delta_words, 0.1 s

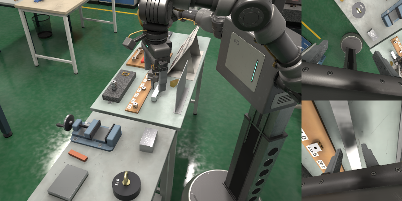R 46 1007 1361, 0 100 0, 94 0 -33, 47. L 15 472 701, 0 100 0, -35 0 94, 110. Base. Camera 1914, 0 63 78, 100 -1 0

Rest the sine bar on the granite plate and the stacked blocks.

R right 8 down 18 away 27 tipaway 0 L away 1 B500500500
